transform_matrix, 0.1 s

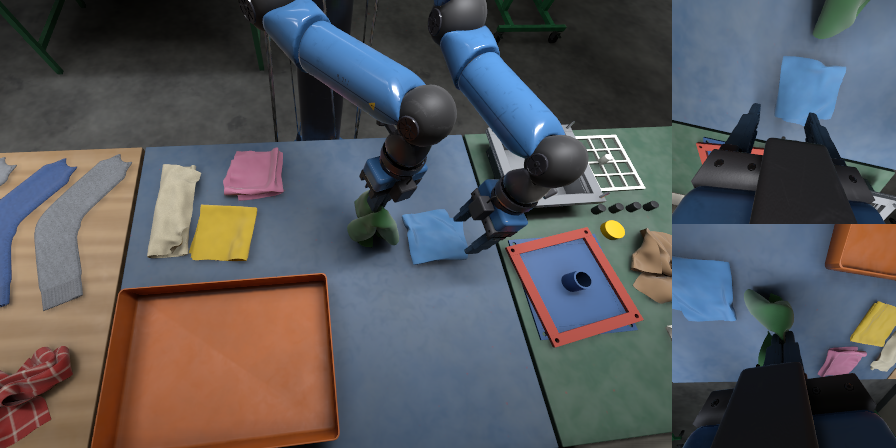R 470 118 184, 5 -11 -99, 40 -91 12, 6. L 511 316 135, 12 -14 -98, -99 -12 -10, 65. Base. Camera 738 10 704, -39 5 -92, 0 100 6
right matrix: 0.916 0.397 0.049 0.470 0.400 -0.910 -0.105 0.118 0.003 0.116 -0.993 0.184; gripper: 0.006
left matrix: 0.099 -0.988 0.119 0.511 -0.984 -0.115 -0.135 0.316 0.147 -0.103 -0.984 0.135; gripper: 0.065
base: 0.000 0.000 0.000

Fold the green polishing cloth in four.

right matrix: 0.874 0.482 0.061 0.475 0.486 -0.869 -0.092 0.113 0.009 0.110 -0.994 0.185
left matrix: 0.090 -0.988 0.123 0.511 -0.980 -0.110 -0.166 0.317 0.178 -0.106 -0.978 0.135; gripper: 0.068
